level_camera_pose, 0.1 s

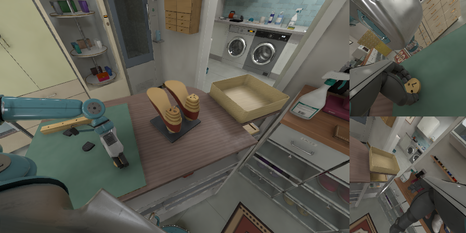R 500 107 71, 0 100 0, 45 0 89, 96, tips 15 -12 123, 21 106 124, 4 106 125. L -222 485 244, 0 100 0, -69 0 73, 39, tips 16 -19 124, 24 -74 125, 7 -74 125. Base. Head 27 45. Camera 510, 0 70 71, 100 0 0
R625527268500600500545500589096t500500500i500500500m500500500 L444621311500600500431500573039t500500500i500500500m500500500 B500500500 E500500

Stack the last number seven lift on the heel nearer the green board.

L444621311500600500431500573024t500489498i500505499m500506499 E499500
